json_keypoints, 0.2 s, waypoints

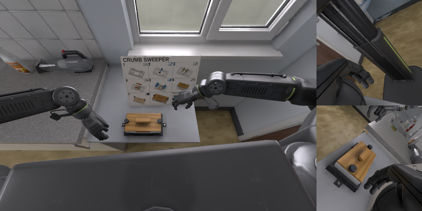R 359 -144 153, 1 0 -100, 11 99 0, 40, tips 13 13 105, 20 66 106, 5 66 105, -8 34 56, -18 33 50. L 263 235 160, 0 0 -100, 79 62 0, 40, tips 13 -13 104, 20 -65 105, 6 -66 105, -8 -34 56, -18 -33 50. Base. Head -5 62. Camera 116 -5 650, 47 -4 -88, -9 -100 0
{"right": {"points": [358.7, -144.3, 272.8, 356.1, -174.2, 152.9, 362.5, -114.7, 152.8], "thumb": [12.6, 13.3, 104.6], "index": [20.5, 65.6, 105.7], "middle": [5.2, 65.8, 105.4], "ring": [-8.1, 33.6, 55.6], "little": [-17.9, 32.8, 50.1]}, "left": {"points": [262.8, 235.1, 280.5, 286.7, 253.2, 160.4, 239.3, 216.2, 160.5], "thumb": [12.5, -12.9, 104.1], "index": [19.5, -65.4, 104.9], "middle": [5.6, -65.9, 105.0], "ring": [-8.1, -33.7, 55.7], "little": [-17.7, -32.7, 50.0]}, "base": [0.0, 0.0, 0.000], "head": [-0.087, 1.080]}

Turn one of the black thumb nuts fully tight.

{"right": {"points": [359.7, -144.7, 270.6, 357.1, -175.2, 150.7, 363.3, -115.5, 150.4], "thumb": [12.0, 12.5, 105.0], "index": [20.4, 65.5, 105.8], "middle": [5.2, 66.0, 105.4], "ring": [-8.1, 33.6, 55.5], "little": [-17.6, 32.8, 50.0]}, "left": {"points": [262.6, 236.3, 278.8, 286.0, 254.7, 158.8, 238.6, 217.6, 158.9], "thumb": [11.9, -12.8, 104.3], "middle": [5.1, -66.7, 105.0], "ring": [-8.2, -33.6, 55.1], "little": [-17.6, -32.7, 50.1]}}
